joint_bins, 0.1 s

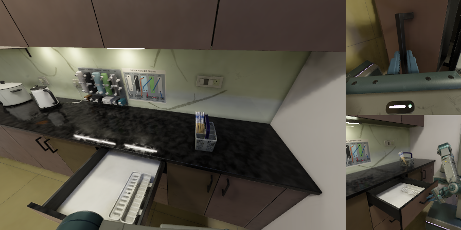R joints -90 64 21 74 -66 86 56, 103 582 764, 78 -12 -62, 61 -11 79, 14. Torso joints 437. Base. Camera 13 158 1469, 84 5 -54, 7 -100 0

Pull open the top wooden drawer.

127 129 128 126 129 129 127 0 128 128 128 128
